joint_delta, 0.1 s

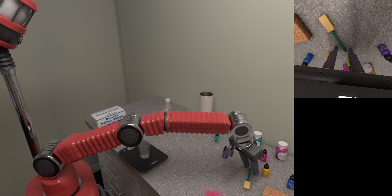R joints 33 63 30 12 68 -31, 776 -431 930, 38 -3 -92, 8 100 1, 36. Camera 100 -861 1578, 40 84 -38, 89 -45 -8

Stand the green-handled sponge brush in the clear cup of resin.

R500500509501491498500
